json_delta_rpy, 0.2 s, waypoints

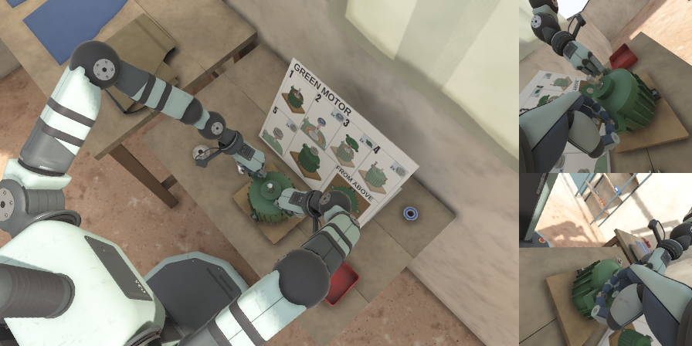R 489 -74 121, -2 5 -100, -37 93 5, 3, tips 15 27 90, 16 48 91, 5 36 56, -8 34 50. L 490 70 122, 0 -5 -100, -38 92 -5, 3, tips 15 -27 90, 15 -49 91, 6 -36 56, -8 -34 50. Base. Camera 318 -271 1136, 17 30 -94, 75 -66 -8

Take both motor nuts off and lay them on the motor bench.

{"right": {"position": {"x": -2.1, "y": -0.8, "z": 0.7}, "rotation": {"roll": -0.1, "pitch": 0.3, "yaw": 63.0}, "grip": 0.00, "thumb": {"thumb_x": 0.6, "thumb_y": 5.2, "thumb_z": -2.7}, "index": {"index_x": 0.7, "index_y": -5.1, "index_z": -2.9}, "middle": {"middle_x": 0.0, "middle_y": 1.4, "middle_z": -2.7}, "ring": {"ring_x": 0.0, "ring_y": 1.4, "ring_z": -2.6}}, "left": {"position": {"x": -0.9, "y": 3.1, "z": 1.0}, "rotation": {"roll": 1.1, "pitch": -0.7, "yaw": 60.6}, "grip": 0.00, "thumb": {"thumb_x": 0.7, "thumb_y": -5.6, "thumb_z": -2.3}, "index": {"index_x": 1.1, "index_y": 6.2, "index_z": -3.3}, "middle": {"middle_x": 0.0, "middle_y": -0.5, "middle_z": -2.1}, "ring": {"ring_x": 0.0, "ring_y": -1.0, "ring_z": -2.3}}, "base": {"forward": -0.1, "left": -0.1, "turn_left": 0.0}}
